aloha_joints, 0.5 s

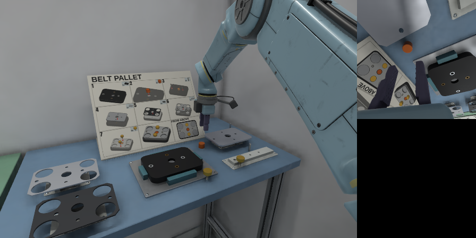R joints 21 52 4 69 -22 70 -112, 663 -212 96, 0 1 -100, -97 26 0, 33. Torso joints 539. Base. Camera 135 170 361, 83 -43 -34, -46 -89 1
[0.373, 0.905, 0.066, 1.208, -0.390, 1.217, -1.948, 0.46, 0.539, 0.000, 0.000, 0.000]

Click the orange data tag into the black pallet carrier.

[0.372, 0.985, 0.070, 1.190, -0.375, 1.141, -1.916, 0.46, 0.539, 0.000, 0.000, 0.000]
